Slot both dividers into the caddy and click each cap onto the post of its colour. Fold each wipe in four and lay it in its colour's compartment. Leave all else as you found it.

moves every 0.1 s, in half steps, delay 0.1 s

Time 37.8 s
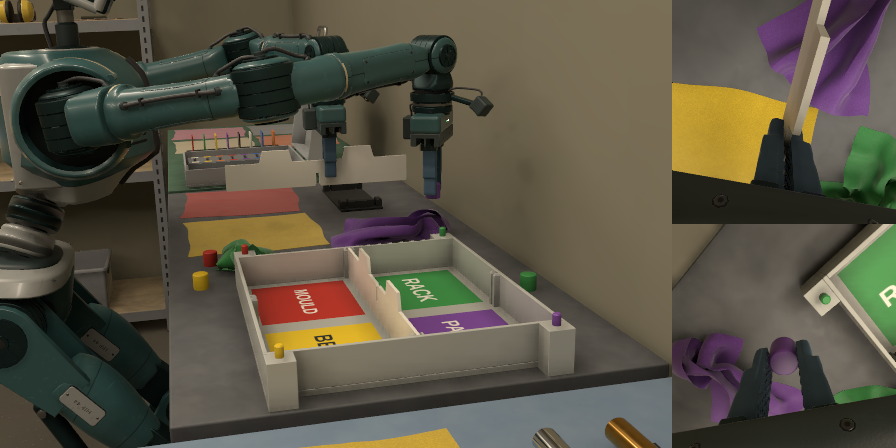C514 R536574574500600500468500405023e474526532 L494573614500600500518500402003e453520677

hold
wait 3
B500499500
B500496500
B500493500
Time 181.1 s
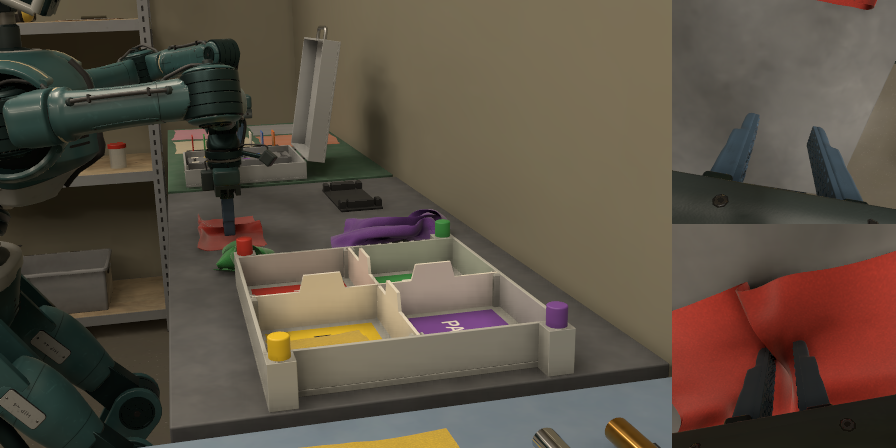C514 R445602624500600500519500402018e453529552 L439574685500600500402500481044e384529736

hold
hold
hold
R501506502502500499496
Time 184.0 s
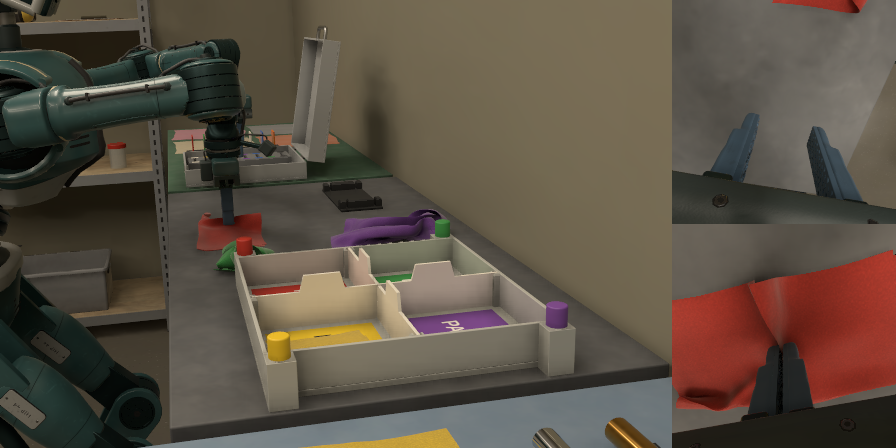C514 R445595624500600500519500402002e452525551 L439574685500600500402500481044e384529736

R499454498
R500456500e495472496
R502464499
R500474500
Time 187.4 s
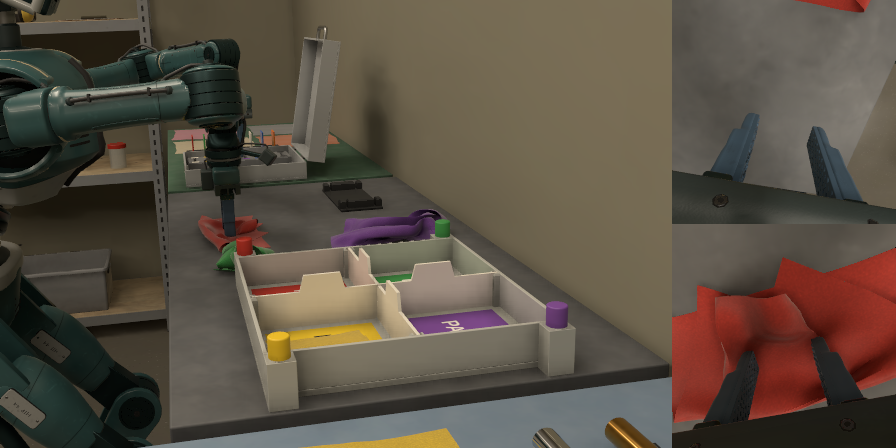C514 R445602624500600500519500402056e453529552 L439574685500600500402500481044e384529736

R500500500500500500504
R500494500
R500484500
R501458497500500500497
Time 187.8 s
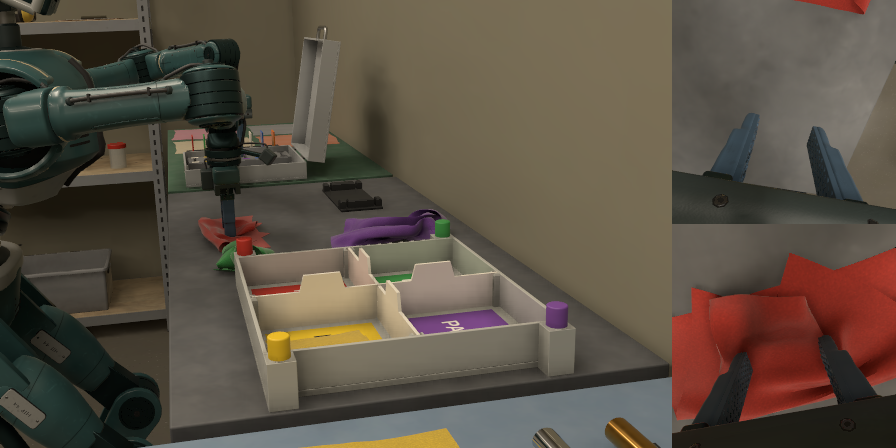C514 R445601624500600500519500402060e452528552 L439574685500600500402500481044e384529736

R501434495
R503430489500494500503e493462485
R504440484500488500500e492464479
R506446480500488500500
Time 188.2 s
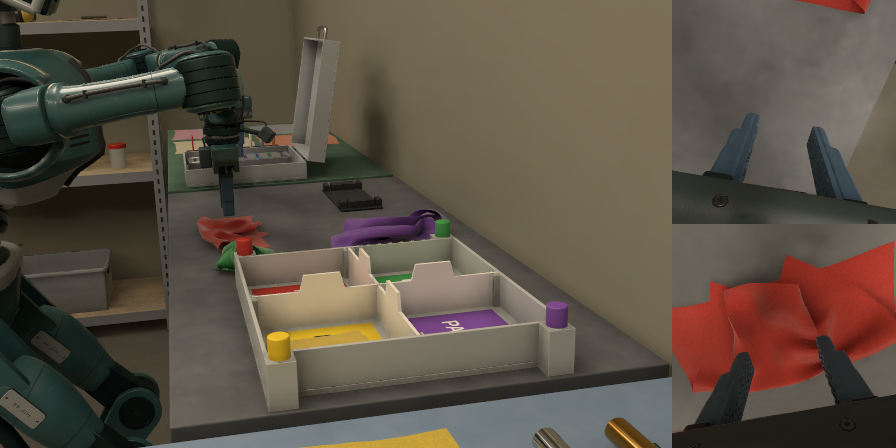C514 R445588623500600500522500402060e451521548 L439574685500600500402500481044e384529736

R505444478500488500500
R504446476498486501500
R505448478500486500500
R505458481500490500500
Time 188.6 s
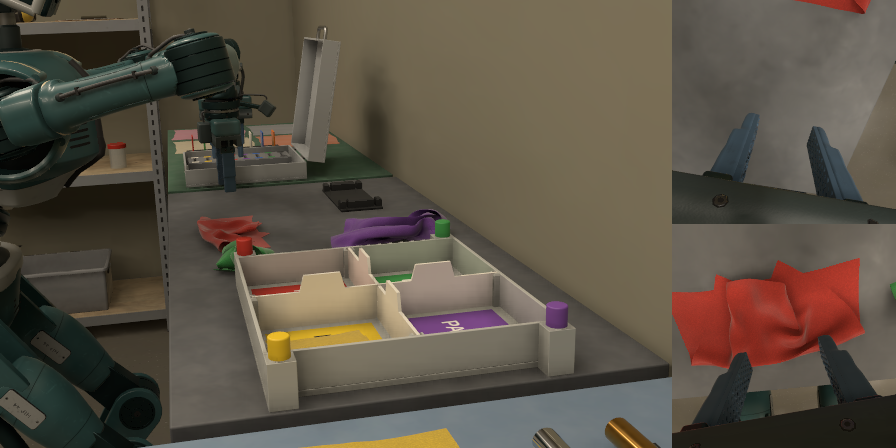C514 R447576618500600500531500405060e450516543 L439574685500600500402500481044e384529736

R503468486500492500500
R503484493
hold
hold
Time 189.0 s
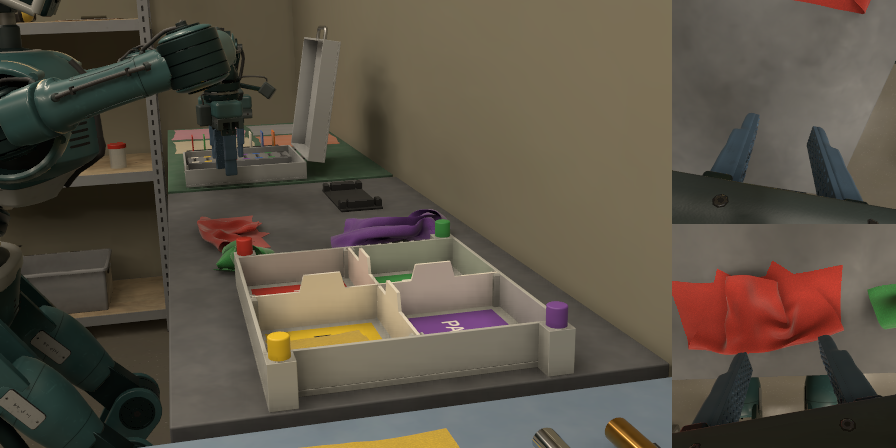C514 R447570616500600500536500407060e449515541 L439574685500600500402500481044e384529736

hold
R502504499500492500500 L501502495
R504506495500484500496 L504504488
R508508490500474500500 L506506480
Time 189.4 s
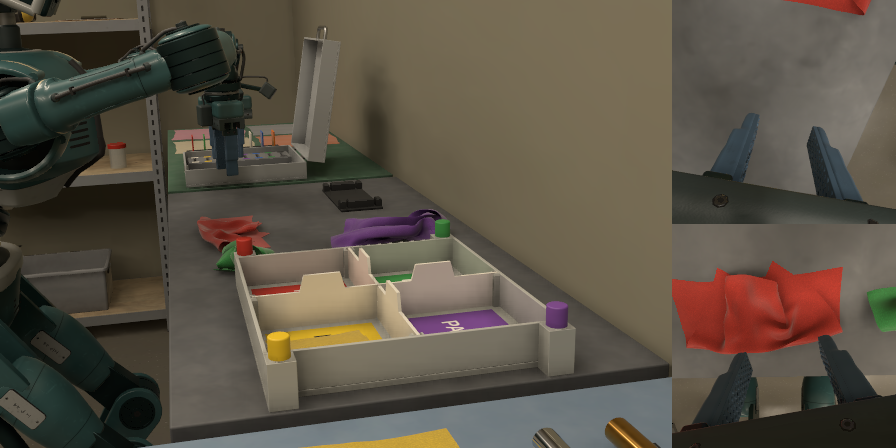C514 R448571615500600500541500409056e449516540 L439575684500600500402500481044e385529735

R509510488500466500497e500506488 L506506475500500500497
R510512489500464500500 L506508475
R510512489499464498497 L506508475
R510512489499464498500 L508508474e521492488
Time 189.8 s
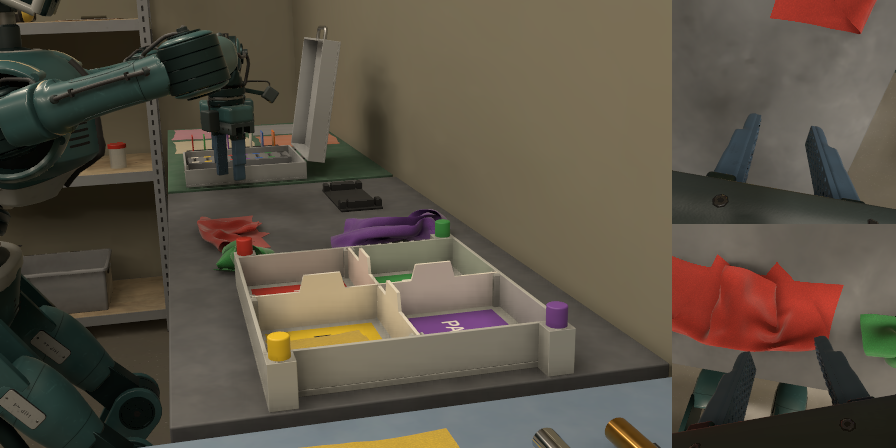C514 R450573613500600500564500423050e449518538 L440576679500600500402500481041e389529733

R509510488500464500497 L507508473
R509512488500464500500 L507506473
R510512489500462500500 L508508474500500500497
R512512488500464500500 L508508474
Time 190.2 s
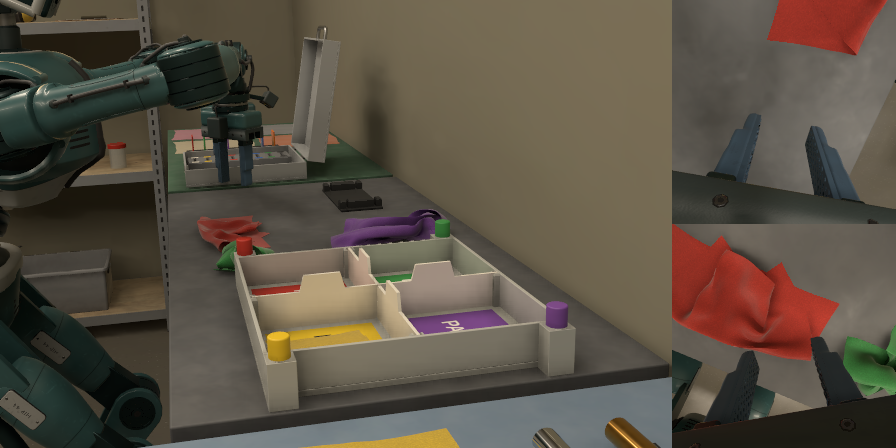C514 R452576610500600500583500444047e449521536 L442578673500600500402500482039e394528730

R512512488502464499495e499506487 L507508473500498500497
R509512488501464497500 L507508473
R509510488499464498497 L508508474
R510510489500464500500 L506508475
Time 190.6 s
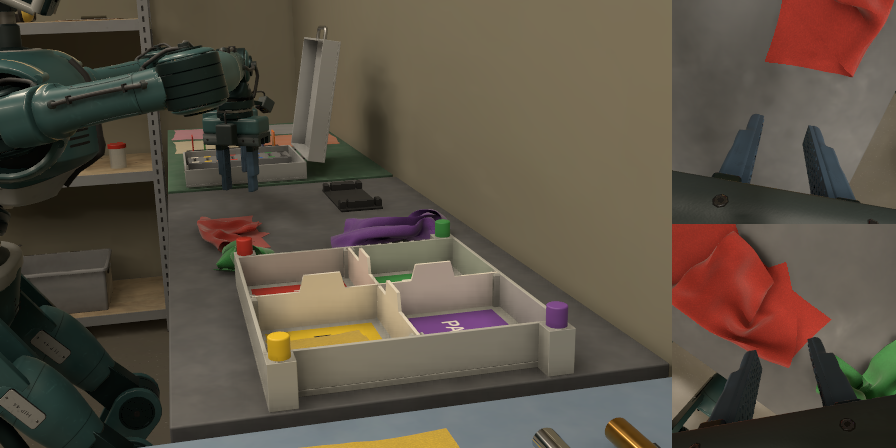C514 R454578607500600500595500468039e449523533 L444580667500600500402500481036e399528727

R510512489500464500497 L506508475
R509512488500462500500 L508508474
R510510489499462498497 L507508473500500500496
R510510489499464498500 L507508473
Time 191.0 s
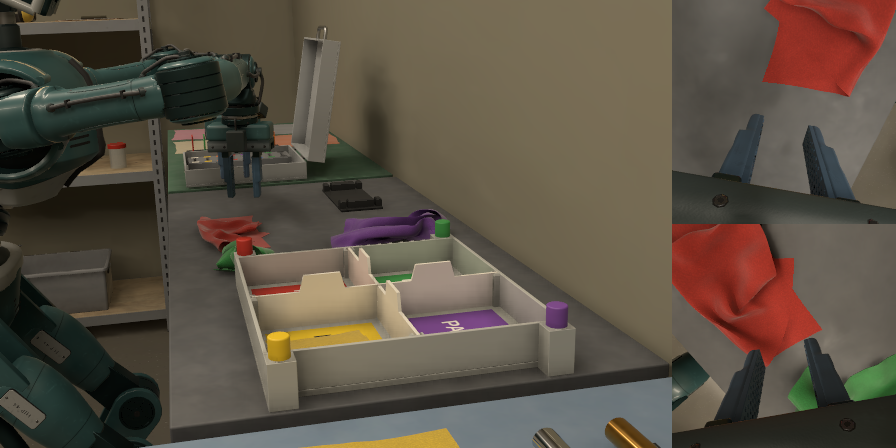C514 R456581605500600500600500496033e449525531 L445581661500600500402500481032e403529724

R509512488500466500500 L508508474
R508510490500472500500 L506506480
R506506494500480500500 L503504486
R502504496500488500500 L500502493
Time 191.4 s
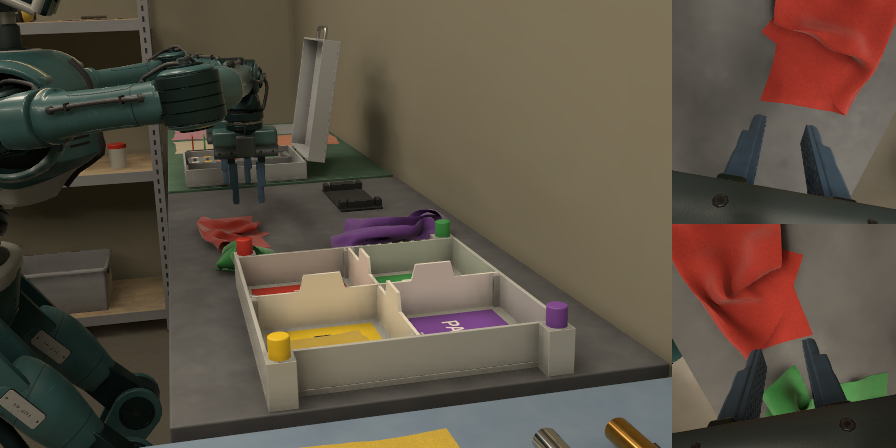C514 R458583603500600500598500517033e449527529 L446583657500600500402500481032e407529721

hold
R500500500
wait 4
R500498500
hold
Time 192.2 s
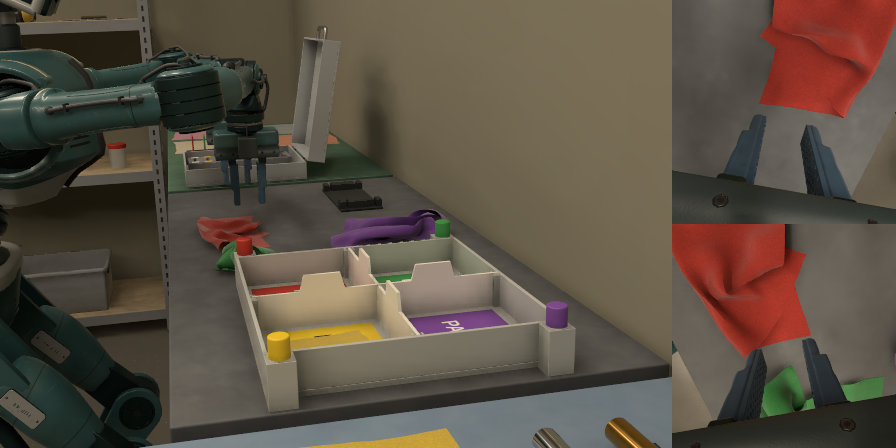C514 R458583603500600500598500519033e449527529 L446583656500600500402500481032e407529720

hold
hold
R502510496e499498498 L503510498
R508524493e499504494 L506522499
R510536489 L506536499
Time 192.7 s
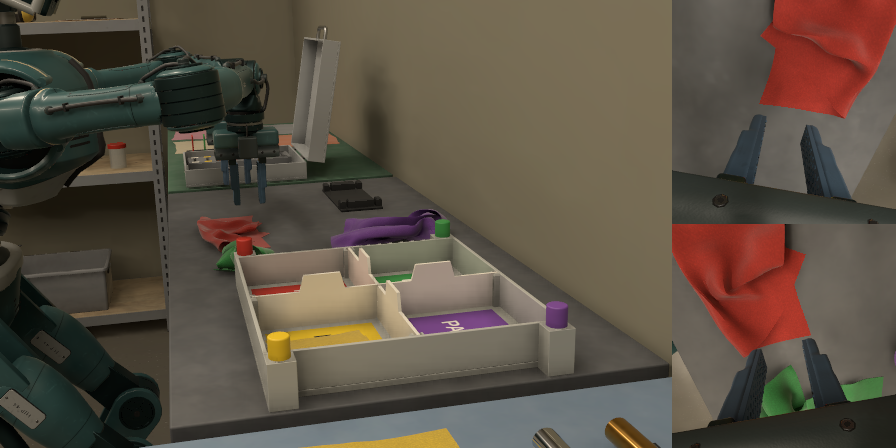C514 R458584602500600500598500519033e449528528 L447584656500600500402500481032e407530720

R512546488 L508544498
R509552492 L505548497
R507552496 L503546498
R502542499 L500538500
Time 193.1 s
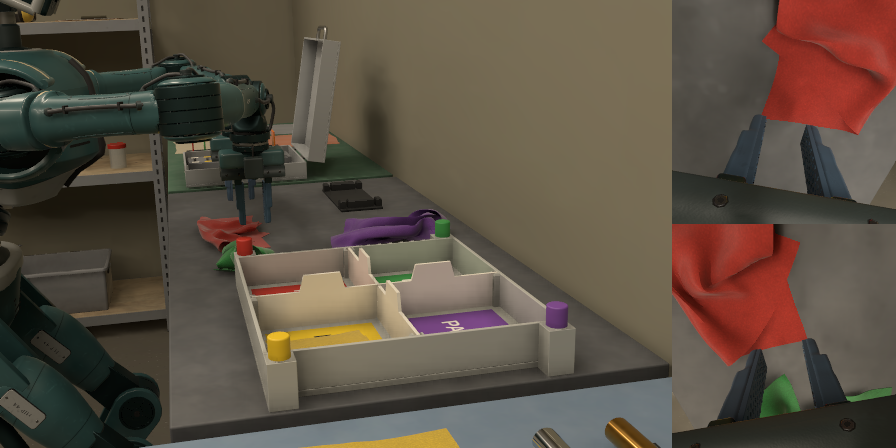C514 R460594600499600500598501519033e449533527 L448594656499600500402500481032e408535719

R500530500 L500528500
R500518500 L500518500
R500512500 L500512500
R500508500 L500508500
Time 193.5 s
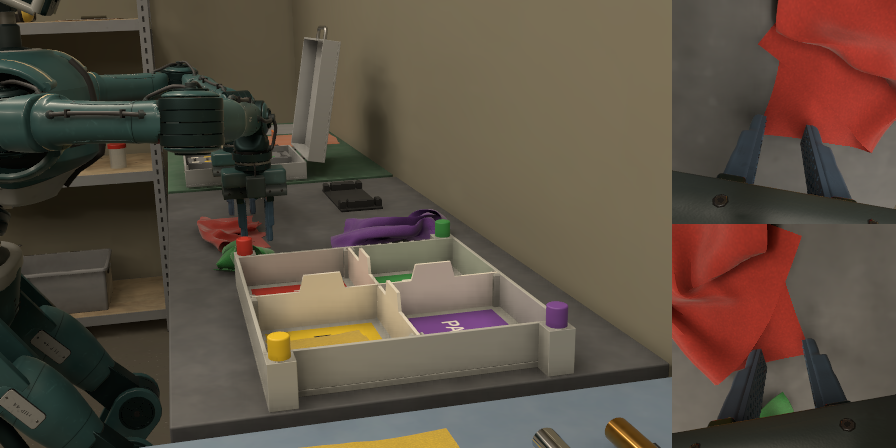C514 R460600600499600500598501519033e449536527 L448599656500600500402500481032e409538719

R500508500 L500508500
R500510500 L500508500
R500508500 L500508500
R500504500
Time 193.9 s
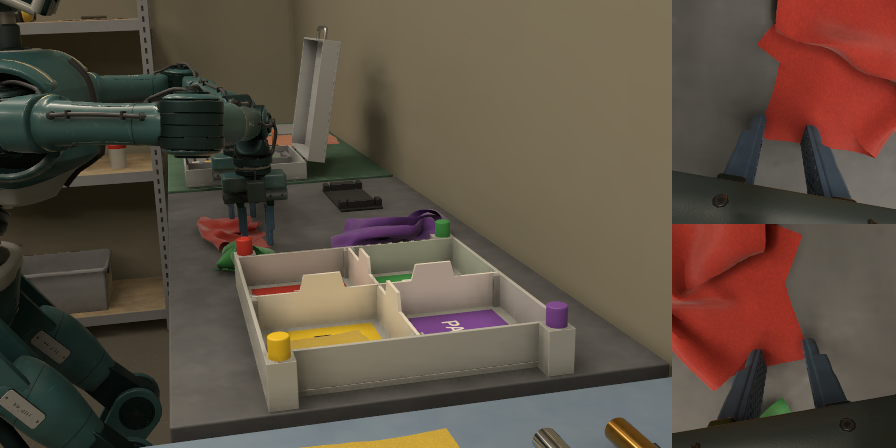C514 R460602600500600500598500519033e449536527 L448601656500600500402500481032e409538719

R500504500500500500497 L498506501
R500504500500500500496
hold
R500504500500500500503
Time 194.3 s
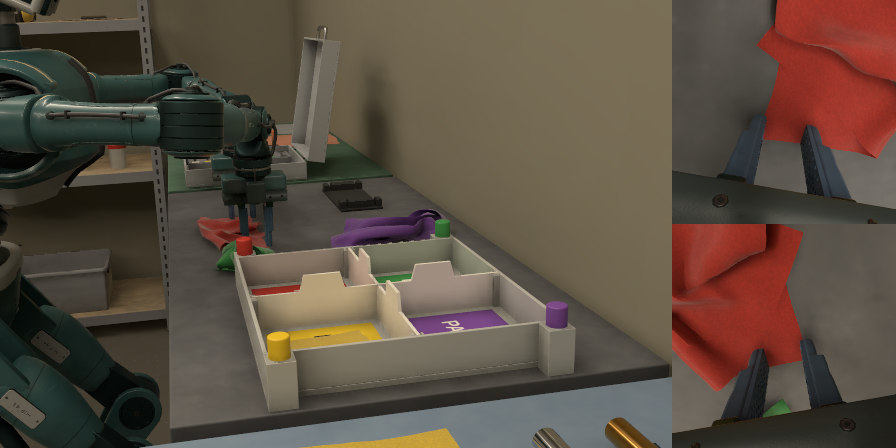C514 R460602600500600500598500519029e449537527 L448601656500600500402500481032e408538719

hold
hold
R500504500500500500495 L500506500500500500495
hold
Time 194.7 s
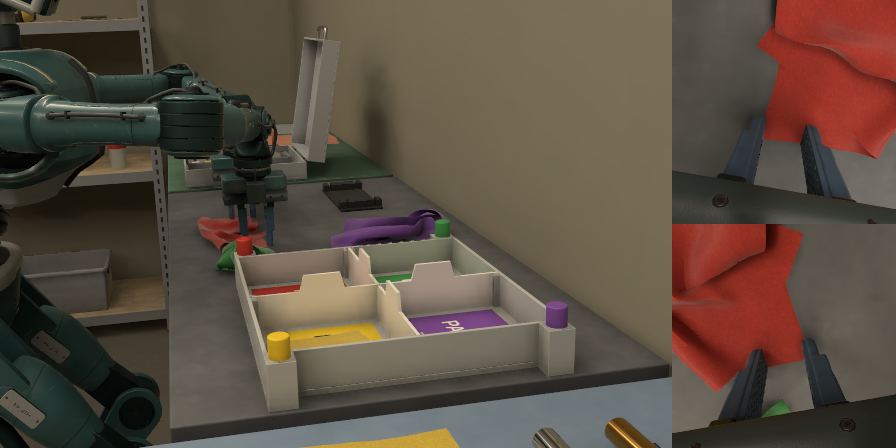C514 R460602600500600500598500519032e449537527 L448601656500600500402500481032e408538719

hold
hold
R500502500500500500496 L498506501501500502496
hold
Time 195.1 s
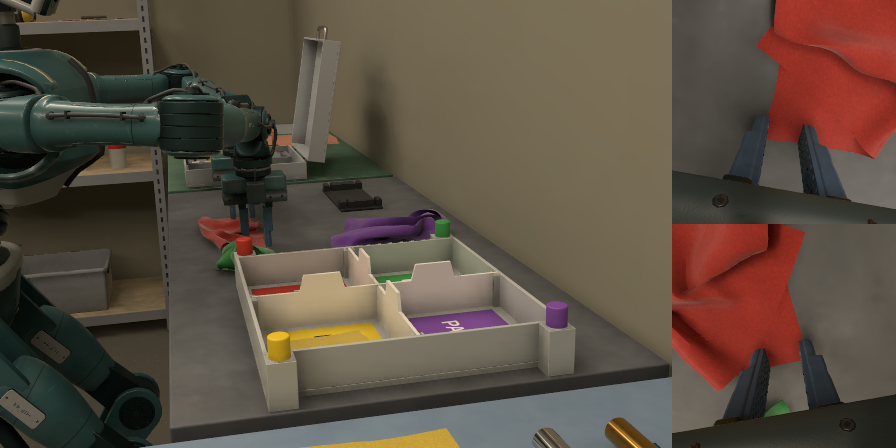C514 R460602600499600500598501519023e449537527 L448601656501600500402501481024e408538719

R502504499
hold
hold
R500504500499502498496 L498506501499500503496
hold
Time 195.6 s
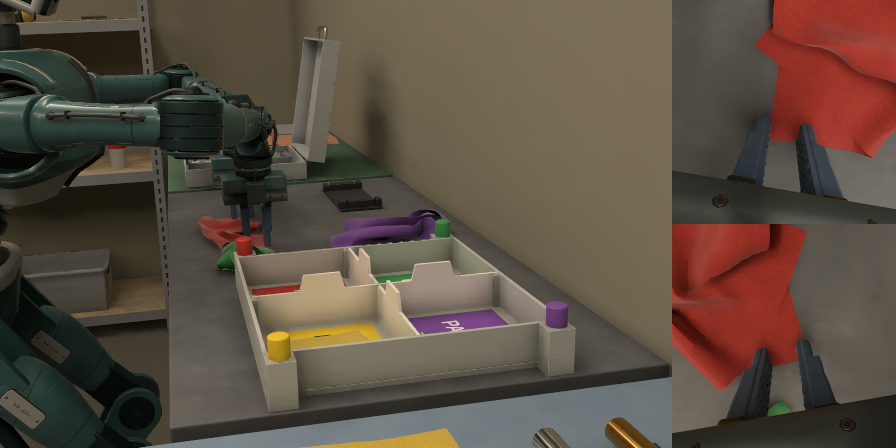C514 R460602600500600500598500519020e449537527 L448601656500600500402500481020e409538719

R500504500500500500500
hold
R502504499500500500496 L497506499500500500495
hold
hold
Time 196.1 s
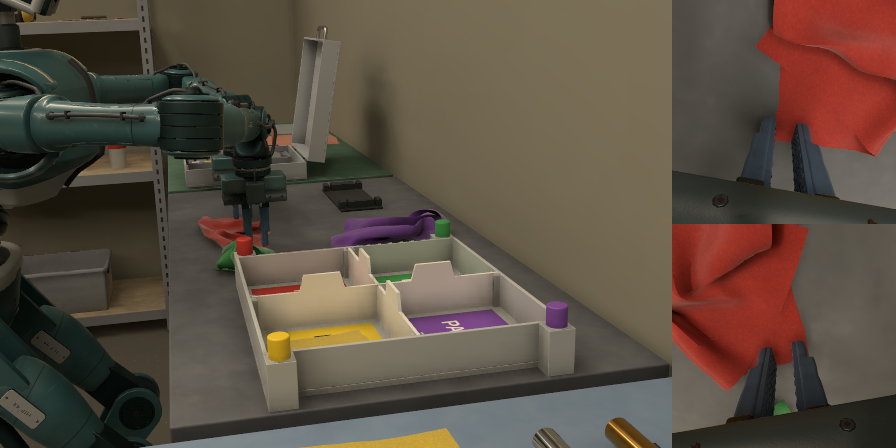C514 R460602600500600500598500519016e449537527 L448601656501600500402501481015e408538719

L498506501
R500504500500500500496 L498506501501500502496
hold
hold
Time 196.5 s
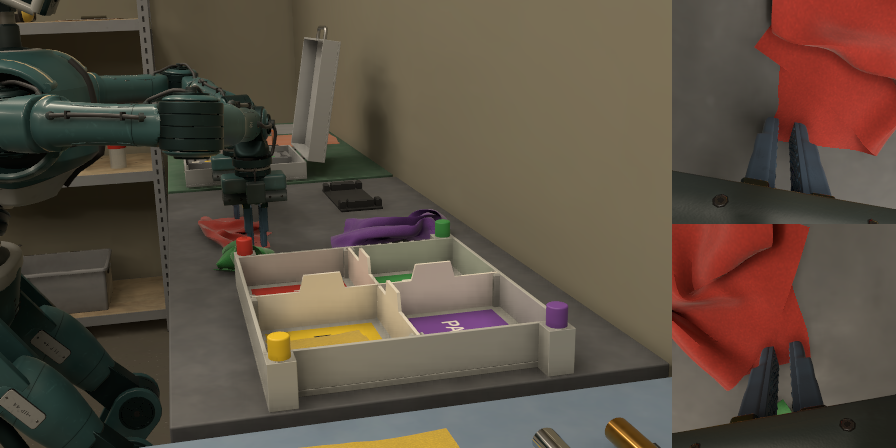C514 R460602600500600500598500519012e449537527 L448601656501600500402501481012e408538719

hold
R502504499500500500497 L498506501501500502497
hold
hold
R500504500
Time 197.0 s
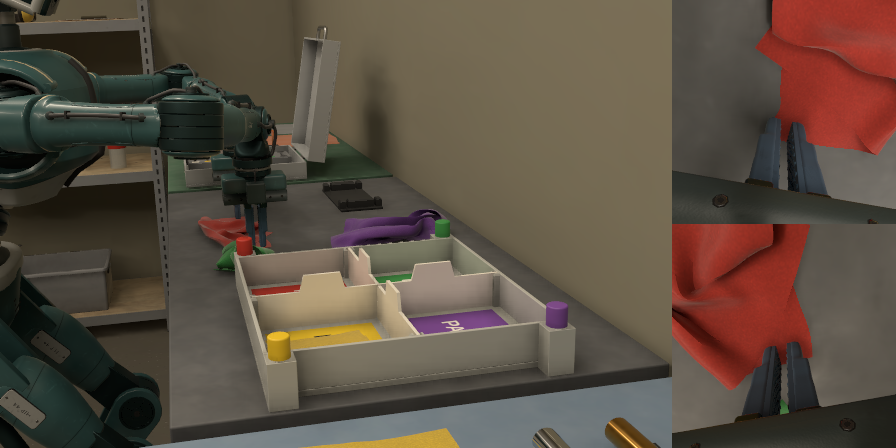C514 R460602600500600500598500519008e449537527 L448601656500600500402500481008e409538719

R500504500499500498495 L498506501498500501495
hold
hold
hold
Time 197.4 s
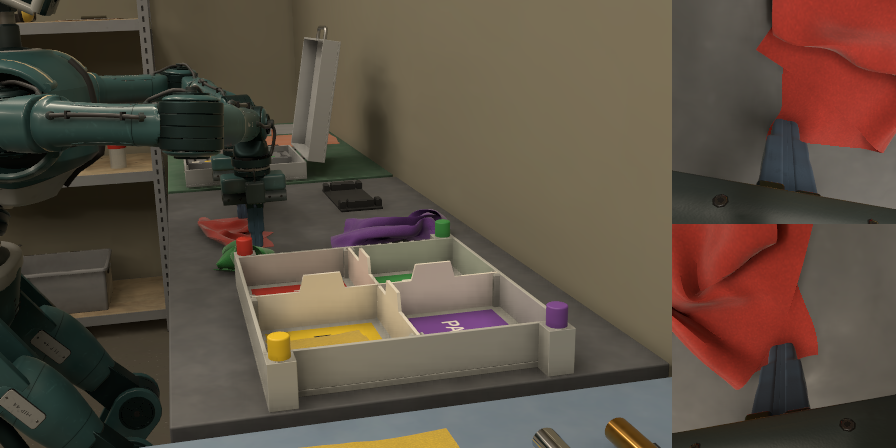C514 R460602600500600500598500519000e449537527 L448601656501600500402500481000e408539720

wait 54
R502500499 L497502499
R502494499 L497496499501500502507
R500488500 L497488499e503484498
R499482498500500500532e499484498 L496480498500500500532e500482500
R498480497 L493478497
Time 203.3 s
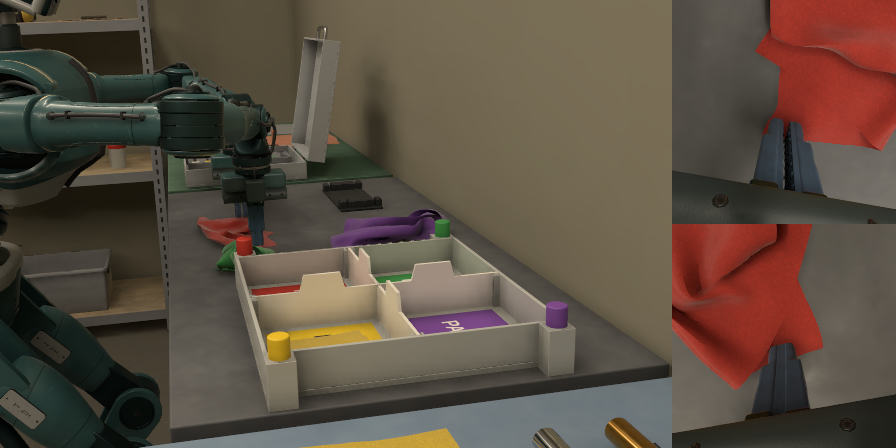C514 R460600600500600500598500519000e449535527 L448599656500600500402500481008e408536719

R496480498500500500540 L488482496500500500537
R496486498500500500540 L488488496
R496490498500500500533 L492492498
R497494499 L497496499
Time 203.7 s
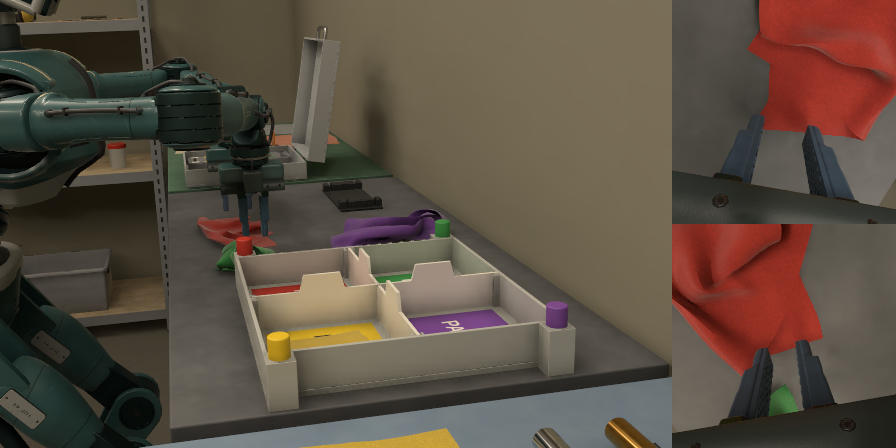C514 R460597600500600500598500519031e448533526 L445596655500600500402500481044e408535720

hold
L500500500
hold
hold
R503502501500496500500 L497504499
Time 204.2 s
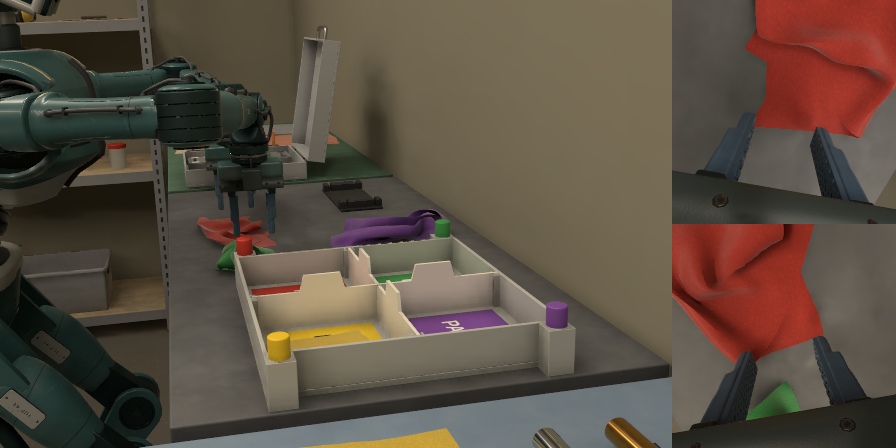C514 R459596600500600500598500519051e448533526 L445595655500600500402500481050e408535720

R504506500500492500500 L497508499500500500497
R505510501500488500497 L495514499
R505512501500486500500 L495518499
R505516501500486500500 L496520500
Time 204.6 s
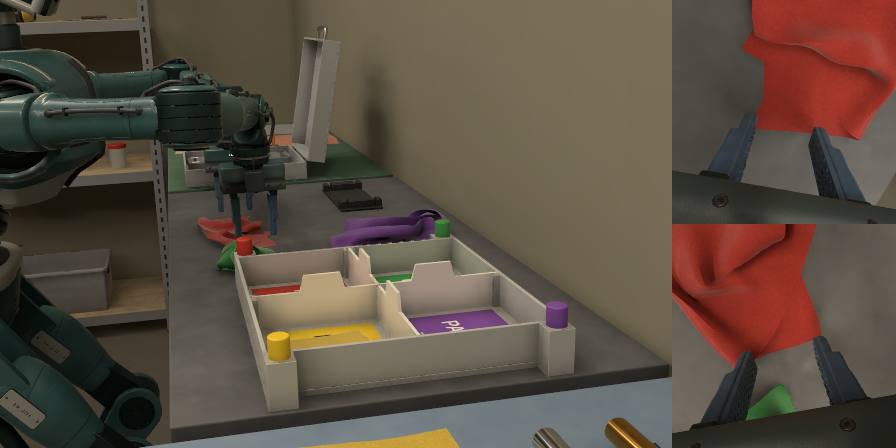C514 R460597600500600500597500526048e449534527 L444597654500600500402500481047e408536720

R504520500500488500500 L497520499
R503522501 L500518500
R500520500500498500500 L500512500
R500512500
